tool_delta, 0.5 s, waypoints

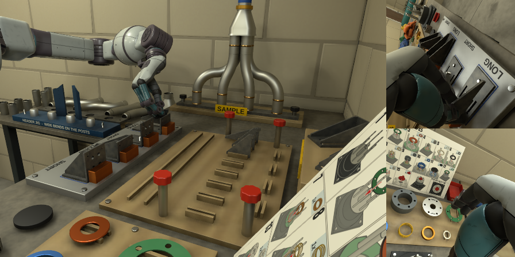R -342 -27 210, 0 100 0, 70 0 -71, 119, tips 21 -14 152, 30 130 154, 6 130 155. L -101 235 826, 41 88 -25, 48 3 88, 0, tips 21 -50 154, 29 -68 154, 7 -67 154. Base. Camera 295, 1 33 94, 100 -2 0

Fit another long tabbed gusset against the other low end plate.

R500500500 L500500506t503475490i501515494m500510495 B500500500
